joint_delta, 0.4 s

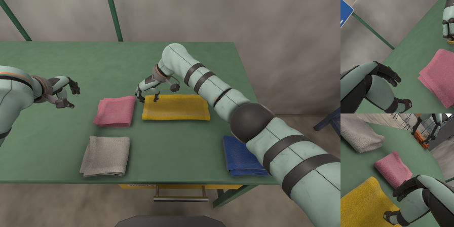R joints 74 6 -36 45 98 -86 -29, 571 83 863, 0 0 -100, -1 100 0, 33, tips 13 17 104, 18 62 105, 3 62 105. L joints 26 50 -2 124 69 -105 66, 501 309 949, 14 0 -99, -99 0 -14, 39, tips 12 -14 104, 18 -65 105, 4 -65 105. Torso joints 227. Base. Head 0 45. Camera 149 2 1342, 60 0 -80, 0 -100 0

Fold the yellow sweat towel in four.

R489482500460482532454500t500500500i500500500m500500500 L500500500500500500500499t500500500i500500500m500499500 B500500500 E500501
